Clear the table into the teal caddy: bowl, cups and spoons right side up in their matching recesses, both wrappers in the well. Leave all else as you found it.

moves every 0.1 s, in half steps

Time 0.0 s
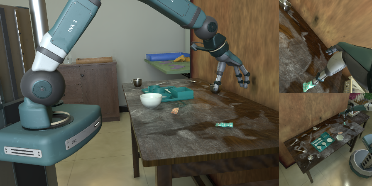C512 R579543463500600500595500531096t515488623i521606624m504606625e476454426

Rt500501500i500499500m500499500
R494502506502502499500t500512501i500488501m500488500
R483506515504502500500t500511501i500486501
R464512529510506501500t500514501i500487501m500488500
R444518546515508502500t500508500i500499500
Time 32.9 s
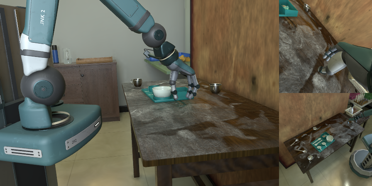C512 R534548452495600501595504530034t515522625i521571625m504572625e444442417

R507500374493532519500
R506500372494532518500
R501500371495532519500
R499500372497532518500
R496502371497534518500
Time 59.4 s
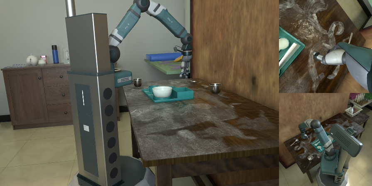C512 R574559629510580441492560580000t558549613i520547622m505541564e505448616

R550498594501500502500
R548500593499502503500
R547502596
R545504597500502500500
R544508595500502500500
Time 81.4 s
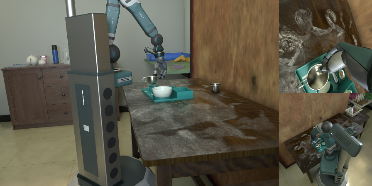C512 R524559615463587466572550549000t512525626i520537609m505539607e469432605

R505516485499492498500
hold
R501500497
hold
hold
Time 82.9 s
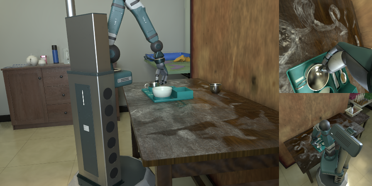C512 R526568614469588464571546553000t512525626i520536609m505539607e478434606

hold
Rt503498500i500500501
Rt505496500
Rt506497500i500499500
Rt506496500i500499500
Rt500495500
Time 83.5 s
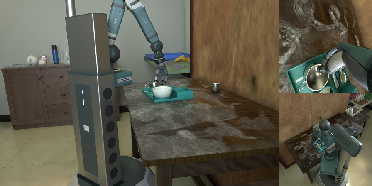C512 R526568614469588464571546553001t518521626i520536609m505539607e477434606

Rt497495500i500501500
Rt496495500i500501500
Rt497495500
hold
Rt499496499
hold
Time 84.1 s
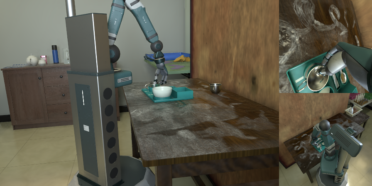C512 R526568614469588464571546553009t515513626i520537610m505539607e477434606

hold
R501486502500498500500t500502499
R507472503t500503499
R523456500498492501500
R543448490497486502500t500502500
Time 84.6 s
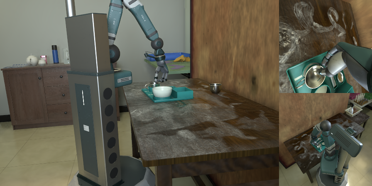C512 R528563614470588463570547555008t515515624i520537610m505539607e474433605

R572454479493478504500
R595468472493470507500
R608480466491464508500
R609486464493462507500
R608490462494462506500
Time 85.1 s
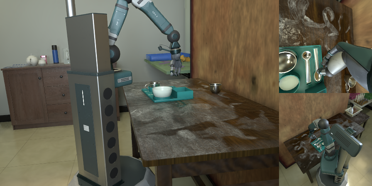C512 R552555606477584450550554568007t515516625i520537610m505539607e486437605

R608494462494462506500
R609496459495460508500
R606498459495460508500
R606502459497460507500
R606506459497460507500
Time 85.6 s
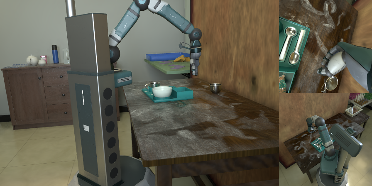C512 R577554597489581442524559577007t515516625i520537610m505539607e507448603

R601510459499462506500
R592516462499466506500
R566520474499474503500
R540522485501484502500
R516512492
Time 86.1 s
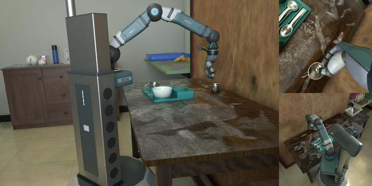C512 R600558588502580440497560580007t515516625i520537610m505539607e522463600

R505504497
R500500500
hold
R500502500t500499500
R501512502500500500500
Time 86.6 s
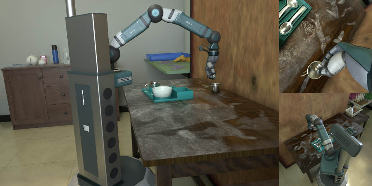C512 R601559587502580440497560580007t515516625i520537610m505539607e523464599

R501524502
R501534502
R500538500
R501538497
R501532497
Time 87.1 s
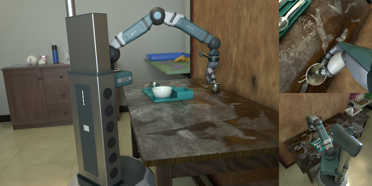C512 R601568587502580440497560580008t515515625i520537609m505539607e526468599

R501522497
R500512496
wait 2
R500500500
hold
Rt498504500
Rt497502501
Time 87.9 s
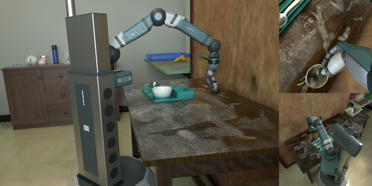C512 R601570587502580440497560580008t515515625i520537610m505539607e527469599

Rt497502501
Rt499502501
Rt500505500
Rt500506500
Rt500506500
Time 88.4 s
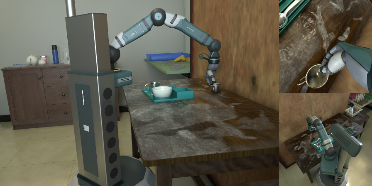C512 R601570587502580440497560580001t512522626i520537610m505539607e527469599

Rt501505500
Rt501506500
Rt501507499i500499499
Rt501508499i500498499
Rt501508499
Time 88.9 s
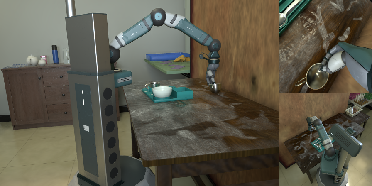C512 R601570587502580440497560580000t513527626i520538610m505539608e527469599

Rt501508499
Rt501509498i500497498m500499499
R500492500
R498482501
R488468500500504500500
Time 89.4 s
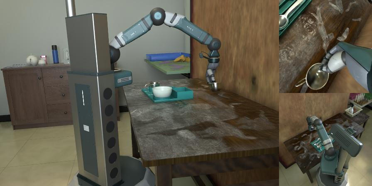C512 R601568587502580440497560580000t513527625i520538611m505539608e526468599

R473458502499510498500
R447454502501520497500
R421456501500530496500
R402464501500538496500
R394472504501540497500
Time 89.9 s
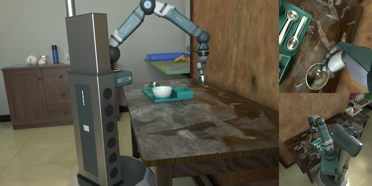C512 R583558587491580441518560578000t513527625i520538611m505539608e513453599

R393480505501542497500
R392486503502542496500
R390490504502544496500
R390494504502544496500
R391500506502544496500
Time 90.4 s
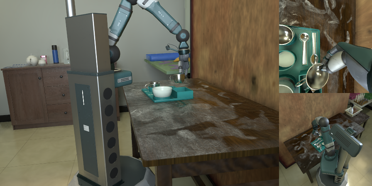C512 R554555589473582449548557566000t513527625i520538611m505539608e492439599

R393508505502544496500
R400516505503540498500
R412524505503536498500
R438528503502526499500
R466528502502514499500
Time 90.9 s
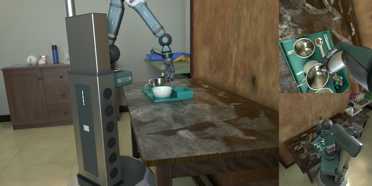C512 R532560590462584461568554550000t513527625i520538611m505539608e477434600

R488518500
hold
hold
hold
hold
R501510502500498500500
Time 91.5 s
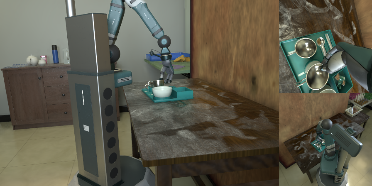C512 R531562591462584461568554549000t513527625i520538611m505539608e478434600

R499520503500496500500
R499528503500496500500
R500528500
R500524500499498498500
R500516500
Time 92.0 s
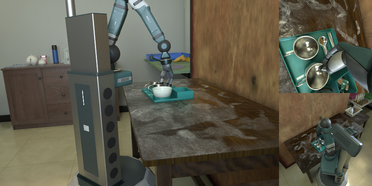C512 R531568591463584460567554551000t513527625i520538611m505539608e483436599

hold
R500502500
hold
hold
Rt501496500i500499500m500499500
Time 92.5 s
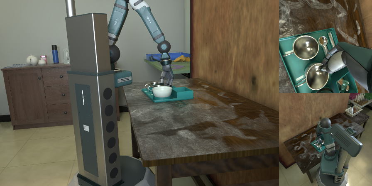C512 R531569591463584460567554551000t513527625i520538611m505539608e484436599

Rt504493501i500499500
Rt504492501i500501500m500498499
Rt504492501i500501500m500499500
Rt500495500m500501500
Rt498497499m500501500
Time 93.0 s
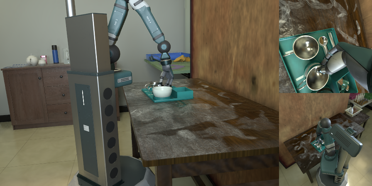C512 R531569591463584460567554551006t517517626i520538610m505538607e484436599

Rt497497499
Rt498496499
Rt499495499
Rt500497500
Rt500499500
hold
Rt501503499
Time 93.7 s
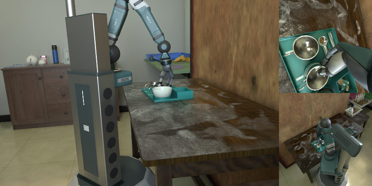C512 R531569591463584460567554551011t514512625i520538610m505539607e484436599

R502492503
R503484505500498500500t500503499
R505476504
R503470501t500501500
R500458500
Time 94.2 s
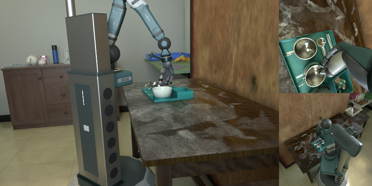C512 R532564591464584460567554552008t515516624i520538610m505539607e480435600

R500446500
R500432500
R500424500
R500436500
R500456500
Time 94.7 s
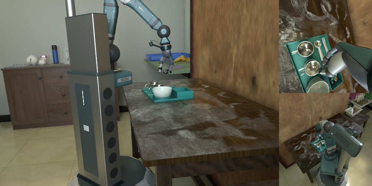C512 R532547592464584460567553552007t515516624i520538610m505539607e466431601

R502480499
hold
hold
R500500500
R502498499t500505500i500521512m499518513
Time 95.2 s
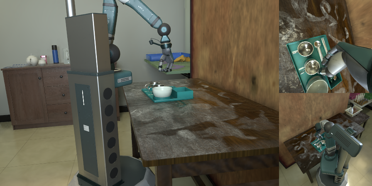C512 R532545592464584460567554552008t515516624i520539611m505539608e464431601

R507494500501500497500t500493500i501543515m499539518
R516486500499500494500t500483500i501550512m499546515
R531474497499500487500t500482500i501535503
R544464494498500482500i500518500m500520501
R551460495497500480500m500511500
